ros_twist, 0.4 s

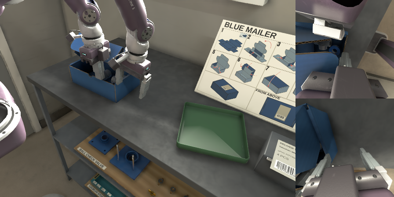R 483 -168 84, -1 17 -99, 5 -98 -17, 94. L 446 -52 105, 6 0 -100, -99 -8 -6, 0. Base. Camera 27 -559 505, 65 45 -62, 59 -80 4

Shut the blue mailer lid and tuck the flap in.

right_twist: {linear: {x: 0.002, y: -0.001, z: -0.001}, angular: {x: 0.00, y: 0.00, z: 0.00}}
right_gripper: {position: 0.094}
left_twist: {linear: {x: -0.037, y: -0.003, z: 0.009}, angular: {x: 0.02, y: -0.16, z: -0.01}}
left_gripper: {position: 0.000}
cmd_vel: {linear: {x: 0.000, y: 0.000}, angular: {z: 0.000}}
